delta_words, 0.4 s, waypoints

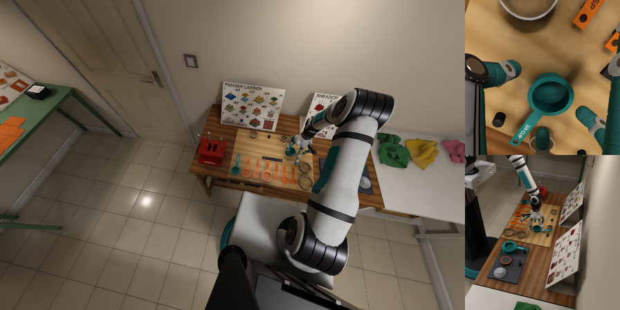R 421 878 509, 0 100 -1, -84 1 54, 82, tips 0 -49 146, 109 -35 133, 29 39 147, -29 40 147, -108 -35 134. Base. Camera 963, 0 88 47, 100 0 0

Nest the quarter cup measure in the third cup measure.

R left 21 down 20 away 16 tipaway 0 open 1t500500500i504498496m500501500r500500500l496499496 B500500500
